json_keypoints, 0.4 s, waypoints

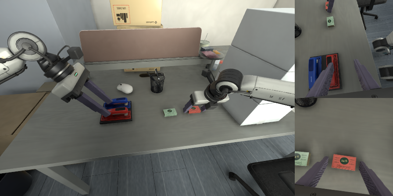R 541 -276 17, 41 1 -91, 2 -100 0, 85. L 474 120 136, 3 -51 -86, -100 -5 0, 56. Base. Head -5 41. Camera 154 -7 452, 75 -6 -66, -8 -100 0
{"right": {"points": [492.5, -277.8, 126.4, 540.1, -223.7, 17.0, 542.3, -328.9, 16.5]}, "left": {"points": [471.1, 181.9, 239.4, 436.4, 118.7, 136.2, 512.2, 122.1, 136.5]}, "base": [0.0, 0.0, 0.000], "head": [-0.079, 0.722]}

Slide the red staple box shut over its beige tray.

{"right": {"points": [473.5, -276.6, 188.0, 521.0, -222.4, 78.5, 523.4, -327.7, 78.1]}, "left": {"points": [471.0, 181.7, 239.5, 436.4, 118.6, 136.2, 512.2, 122.1, 136.6]}}
